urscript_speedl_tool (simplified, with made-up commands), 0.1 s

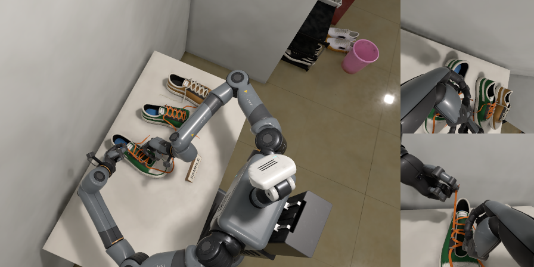R -83 1330 372, -43 87 -26, -63 -8 78, 0, tips 17 39 107, 24 50 108, 6 44 69, -13 41 61. L -174 1265 394, 73 13 67, 44 -85 -30, 0, tips 17 -40 107, 24 -51 109, 6 -45 63, -14 -43 56. Base. Camera 1452, 10 93 34, 99 -11 0

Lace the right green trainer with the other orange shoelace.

right: speedl(in_tool([0.022, 0.026, -0.008, 0.05, 0.50, 0.75]), a=5)
right: rq_move(255)
right: set_thumb([0.000, -0.036, 0.005])
right: set_index([0.005, 0.047, 0.005])
right: set_middle([0.000, 0.000, 0.019])
right: set_ring([0.000, -0.001, 0.021])
left: speedl(in_tool([0.000, 0.000, 0.000, 0.00, 0.00, 0.00]), a=5)
left: rq_move(255)
left: set_thumb([0.000, 0.000, 0.000])
left: set_index([0.000, 0.000, 0.000])
left: set_middle([0.000, 0.000, 0.000])
left: set_ring([0.000, 0.000, 0.000])
set_base([0.000, 0.000, 0.00])
